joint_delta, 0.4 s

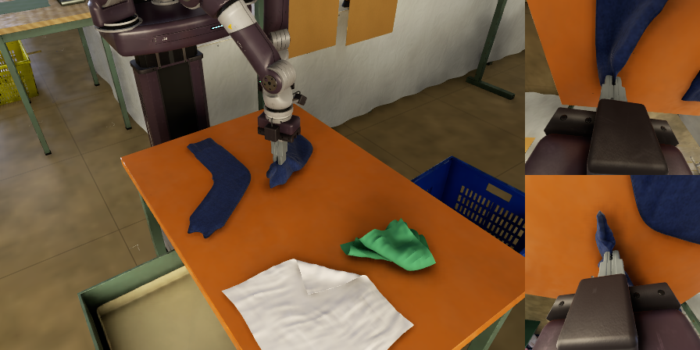R joints -24 70 16 51 0 42 85, 544 22 857, 1 1 -100, -88 -47 -1, 3. L joints -8 40 35 108 4 -4 0, 342 149 859, 0 0 -100, -8 -100 0, 4. Torso joints 802. Base. Camera 1256 -465 1481, -67 41 -62, 54 84 -3

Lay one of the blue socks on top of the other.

R580437505541498521434497 L362465447494471597704496 B500500500
